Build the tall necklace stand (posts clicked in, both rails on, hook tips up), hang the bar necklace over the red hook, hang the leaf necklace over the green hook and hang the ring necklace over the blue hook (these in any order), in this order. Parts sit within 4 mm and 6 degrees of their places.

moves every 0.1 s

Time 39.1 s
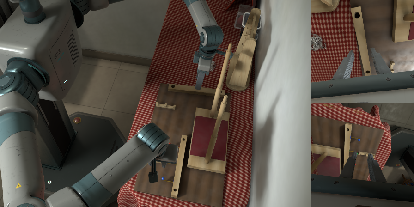C552 R498738367506597523402502519033e428668299 L544757472493600501481500402050e520681551

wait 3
R499499501
hold
hold
R499499502
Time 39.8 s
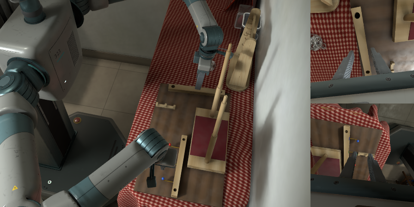C552 R497738366506597525402500521033e425669298 L544757472493600501481500402050e520681551

hold
hold
hold
L498506501500499500500
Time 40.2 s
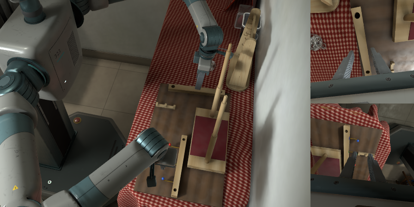C552 R497738367506597525402500521033e425669298 L544757472493600501481500402050e520681551

L496513500500498500500
R499499501 L495522500500497500500
L496526500
L497526500
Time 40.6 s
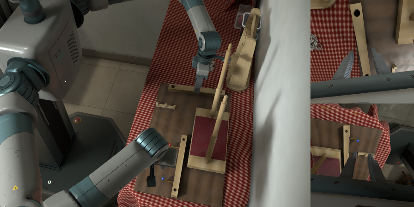C552 R497738367506597525402500521033e425669298 L543765471493600501484500401050e520685550

L498522501
L499514500
hold
hold
